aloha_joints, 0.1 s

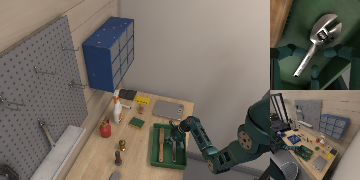R joints 57 11 88 37 -82 113, 344 -290 22, -1 0 -100, -98 -18 1, 44, tips 0 -31 136, 26 15 136, -26 15 136. Torso joints 845. Camera 350 552 1170, 23 -72 -65, -95 -31 0
[0.998, 0.184, 1.529, 0.638, -1.439, 1.972, 0.30, 0.000, -0.031, 0.136, 0.026, 0.015, 0.136, -0.026, 0.015, 0.136, 0.845]

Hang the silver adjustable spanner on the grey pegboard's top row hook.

[0.998, 0.183, 1.470, 0.644, -1.387, 1.933, 0.30, 0.000, -0.031, 0.136, 0.026, 0.015, 0.136, -0.026, 0.015, 0.136, 0.845]
